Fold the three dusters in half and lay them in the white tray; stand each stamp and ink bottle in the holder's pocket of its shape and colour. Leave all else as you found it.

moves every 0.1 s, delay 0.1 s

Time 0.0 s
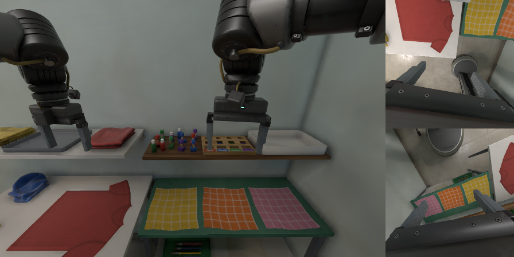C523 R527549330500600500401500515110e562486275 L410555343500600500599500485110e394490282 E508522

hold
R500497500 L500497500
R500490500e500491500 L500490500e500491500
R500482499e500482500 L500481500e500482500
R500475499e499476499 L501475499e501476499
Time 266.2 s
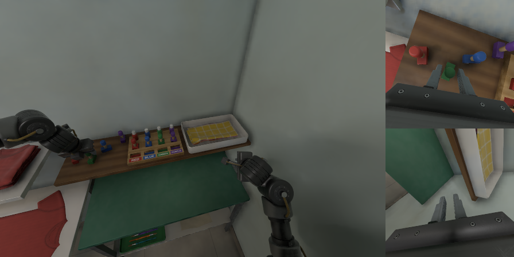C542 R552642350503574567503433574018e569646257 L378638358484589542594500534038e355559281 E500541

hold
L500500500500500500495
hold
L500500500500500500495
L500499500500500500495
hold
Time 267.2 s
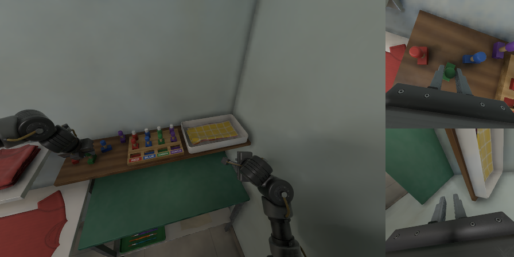C542 R552642350503574567503433574018e569646257 L378638359484589542594500534023e355559281 E500541

L501500500500500500495
hold
L501500500500500500495
L500500499500500500504
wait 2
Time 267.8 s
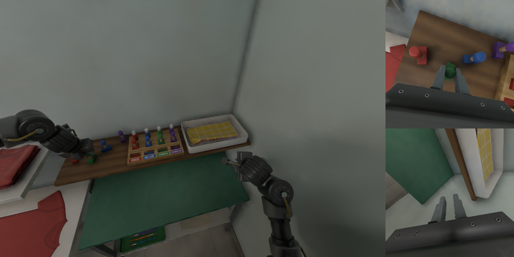C542 R552642350503574567503433574018e569646257 L378638358484589542594500534022e355559281 E500541

L500500500
hold
L500499500
L500494500
L501488500501500500500
L503481500501501500500
L506478500501503501500
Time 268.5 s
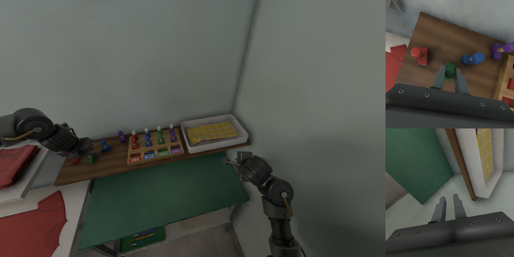C542 R552642350504574567503433574018e569646256 L378636358484589543594500534022e355558281 E500541

L512480501500508501500
L518485503500513500500
L521491503500515500500e502494500
L522496502500514500500
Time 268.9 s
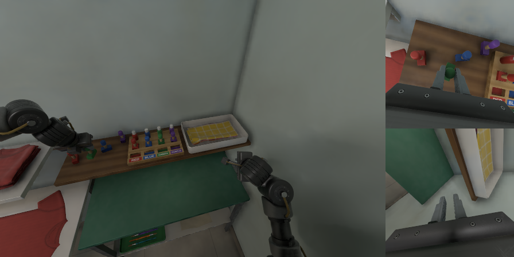C542 R552642350503574567503433574018e569646257 L383628359488589545597501524022e354555281 E500541

L524498501500513500500
L525498500500513499500
L527498500500514500500
L527499500500514500500
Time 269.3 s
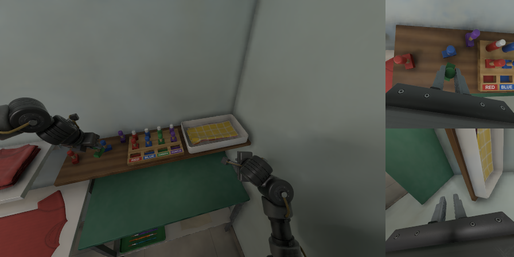C542 R552642350504574567503433574018e569646257 L393627360497589546600500505022e355554282 E500541

L528499500500514500500
L528499500500513500500
L528499500500513500500
L529499501500513499500e507497510
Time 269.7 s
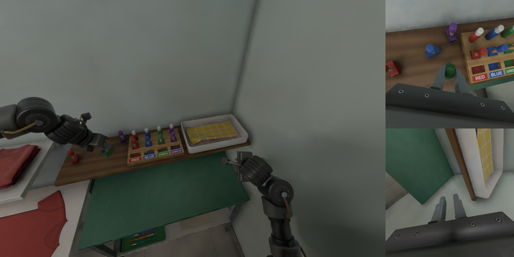C542 R552642350503574567503433574018e569646257 L404626360506589546599501485022e357555285 E500541

L529499502500514499500
L529499502500514500500
L528500503500513500500
L527500504500513500500
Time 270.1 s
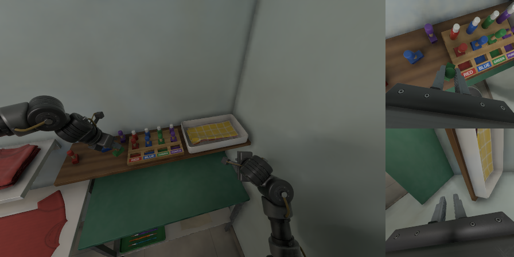C542 R552642350504574567503433574018e569646257 L416626360516589544594500466022e361554290 E500541

L527500506500514500500
L527500506500515500500
L528500506500516500500
L528500506500517500500
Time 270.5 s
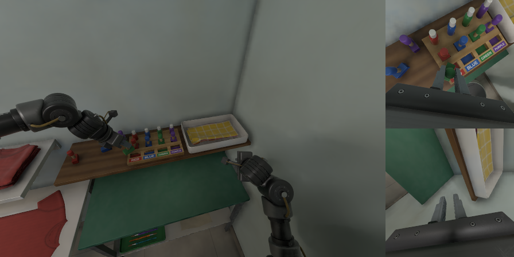C542 R552642350504574567503433574018e569646257 L427626363524589540585500447022e365555295 E500541

L529500506500517500500
L529500506500517500500e517497516
L529500507500517499500e518496516
L529500507501516499500
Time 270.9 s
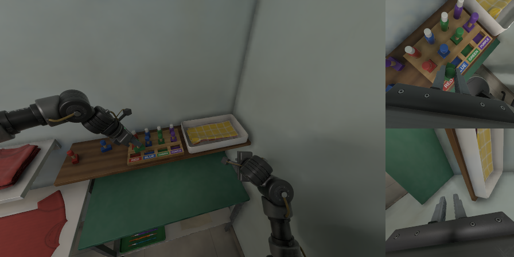C542 R552642350504574567503433574018e569646257 L439626365533589532570500428022e372555302 E500541

L527500506501515500500
L527500506500513500500
L526500506500511500500
L526501506500509500500
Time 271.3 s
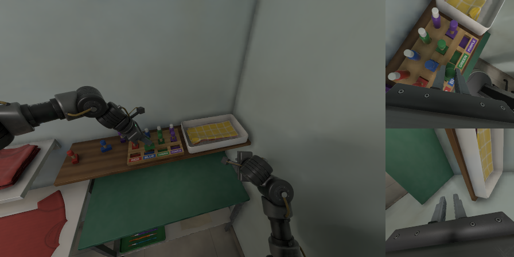C542 R552642350504574567503433574018e568646257 L451626368540588525553500415022e380554308 E500541

L524502505500506500500
L522503505500503500500
L517507503
L511512502
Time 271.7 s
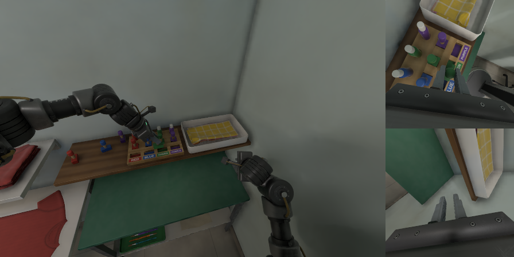C542 R552642350503574567503433574018e568646257 L461627370542588521544500410022e388555314 E500541

L505512500
L501509500
L500505500
hold
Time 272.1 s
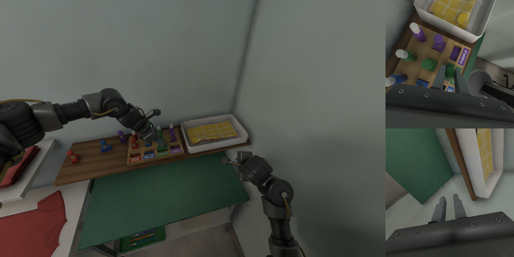C542 R552642350503574567503433574018e568646257 L464631371542588521544500410022e391557315 E500541

hold
hold
L499501499500500501500
L498502499500500502500
L498502499500500502500
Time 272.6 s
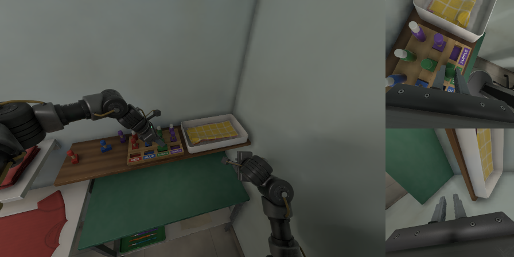C542 R552642350503574567503433574018e568646257 L464632371541589521544500410022e391558315 E500541

L499502499
L500502500
L500503500
L500503500
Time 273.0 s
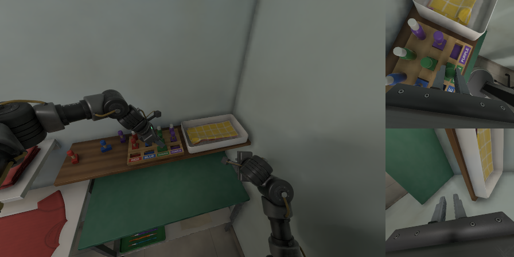C542 R552642350503574567503433574018e568646257 L463633371540589521544501410022e391558315 E500541

L500504500
L500504500
L500504499
L500503499
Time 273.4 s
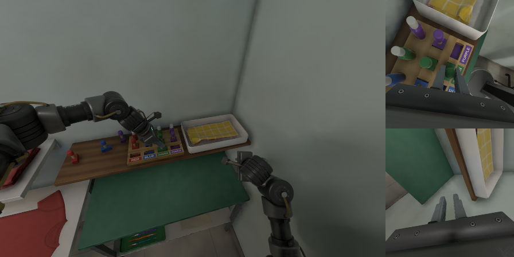C542 R552642350503574567503433574018e568646257 L463635371540589521544501410022e392559315 E500541

L500503500
L500502500
L500503500
hold
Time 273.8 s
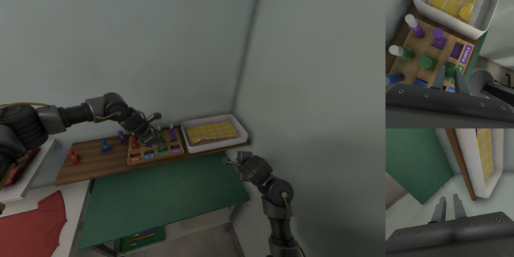C542 R552642350503574567503433574018e568646257 L463636371540589521544501410022e392560316 E500541

hold
L500503500500500501516
hold
hold
hold
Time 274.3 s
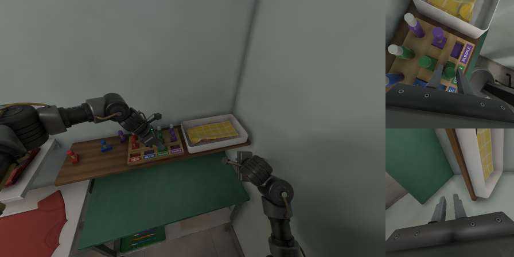C542 R552642350503574567503433574018e568646257 L463636371539590521544501410038e392560316 E500541

hold
hold
hold
hold
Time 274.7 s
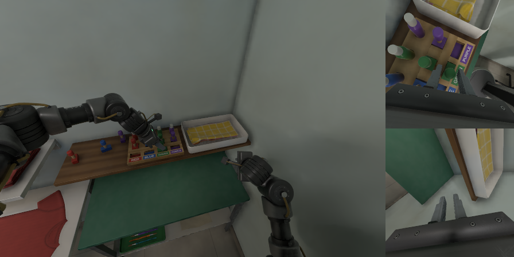C542 R552642350503574567503433574018e568646257 L463636371539590521544502410038e392560316 E500541

L500496500
L500490500e500491501
L500483500e499486500
L499477500500499499500
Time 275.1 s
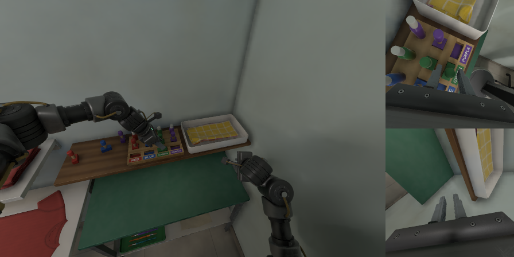C542 R552642350503574567503433574018e569646256 L463634371539590521544501410038e392559315 E500541

L495478499499495499500
L490481499499489499500
L486488499500486500500
L485491499500485500500
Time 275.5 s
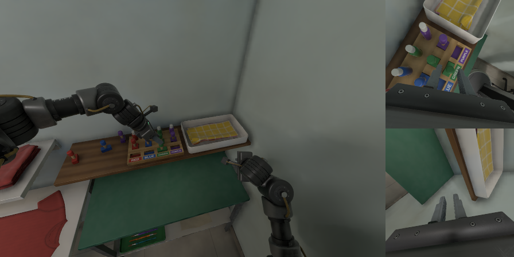C542 R552642350503574567504433574018e569646257 L460626370538589524553500415038e389554314 E500541

L487492499500485500500
L487494499500485500500
L486495499500486500500
L484497499500486500500
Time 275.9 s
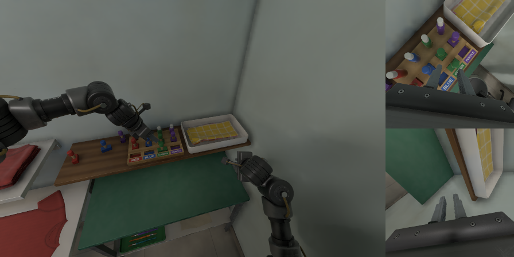C542 R552642350503574567503433574018e569646257 L455623370532589532570500428038e385553312 E500541

L482498498500487500500
L481500497500487500500
L479500498500487500500
L478500497500488500500e490497493
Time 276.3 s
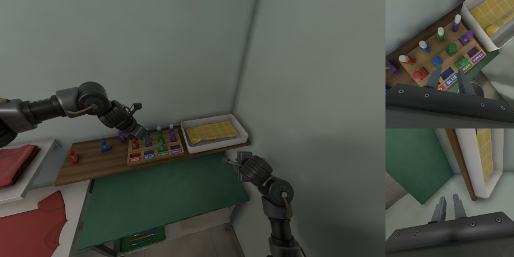C542 R552642350503574567503433574018e569646257 L447622369526589538582500443038e381553309 E500541

L476500497500488500500e489496492
L475500497500489500500
L474500497499489500500
L472500497500489500500
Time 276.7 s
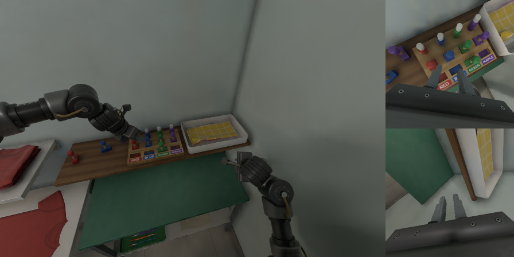C542 R552643350503574567503433574018e569646257 L437623368519589541591500458038e376552305 E500541

L471500496500489501500
L470500496500489500500
L469499497500489500500
L467500496500489500500
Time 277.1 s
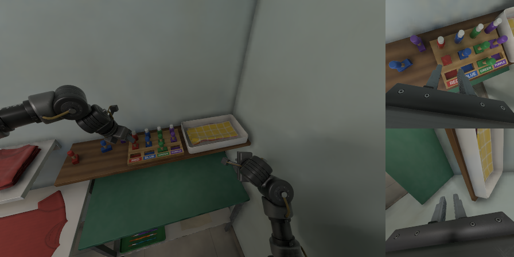C542 R552643350503574567503433574018e569646256 L425623367512589544596500473038e370552300 E500541

L468500496500489500500
L468500496500489500500e488498487
L467500496500489501500e488496485
L466500496500489501500
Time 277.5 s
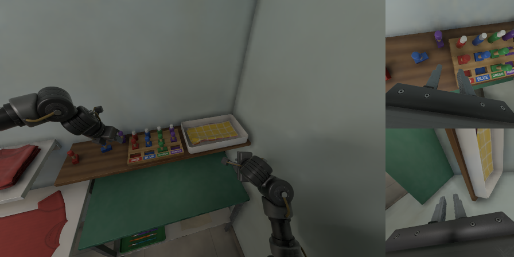C542 R552643350503574567503433574018e569646257 L411622365505589545599500489038e364552294 E500541

L466500496500489500500
L465500495500489500500
L465500495500489500500
L466500496500489500500
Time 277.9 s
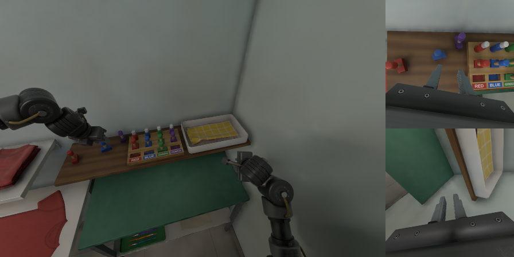C542 R552642350503574567504433574018e569646257 L397622363498589545600500504038e359552288 E500541

L467500496500489500500
L467499496500489500500
L467499496500489500500
L468500496500489500500e494498491
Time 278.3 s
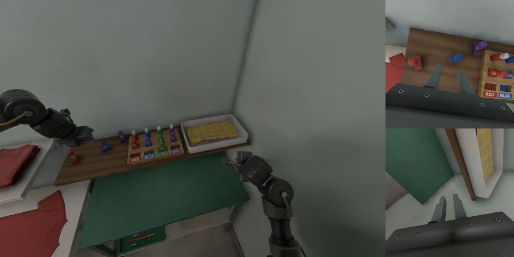C542 R552642350503574567503433574018e569646257 L383622361491589544598500520038e356553282 E500541

L469500496500488501500e496496493
L470499496500488501500
L470501496500487500500
L472504496500487500500
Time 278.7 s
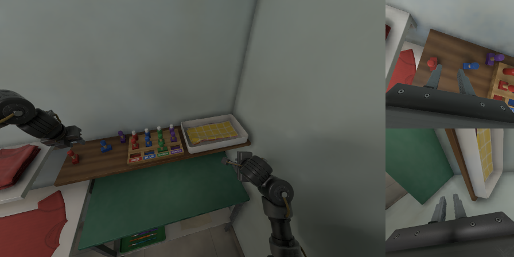C542 R552642350503574567503433574018e569646257 L370622360483589542593500536038e353552279 E500541

L474507496500488500500
L478509497500490500500
L483509498500492500500
L488507499500494501500
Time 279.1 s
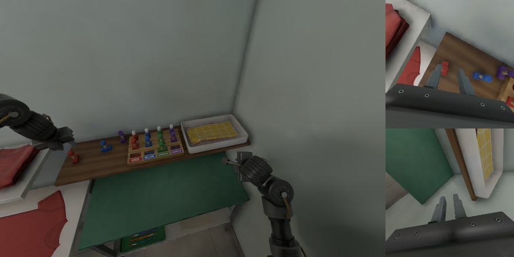C542 R552642350503574567503433574018e569646257 L360626359477589539586500551038e353553277 E500541

L493504499500496501500
hold
hold
hold
L500502500
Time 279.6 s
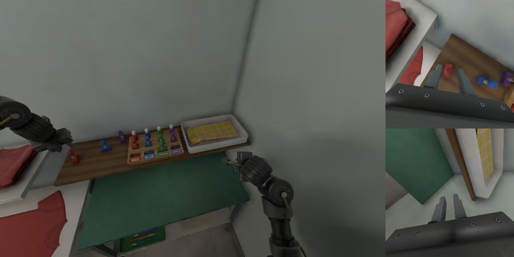C542 R552642350503574567503433574018e569646257 L357627358475589537584501555038e353554277 E500541

L500505500
L500508500
L501510500
L501512499
